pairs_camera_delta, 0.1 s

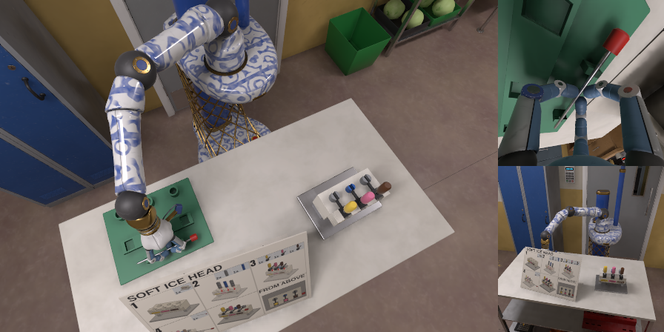R -239 257 832, 15 66 74, 39 65 -66, 9, tips 0 -13 133, 11 6 133, -11 6 133. Base. Camera 886, -2 -40 -92

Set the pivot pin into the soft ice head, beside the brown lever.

position x=+0 y=+0 z=+0 grip=-5 thumb thumb_x=+0 thumb_y=-2 thumb_z=+0 index index_x=-5 index_y=-3 index_z=+0 middle middle_x=+5 middle_y=-3 middle_z=+0 | base forward=+0 left=+0 turn_left=+0.0
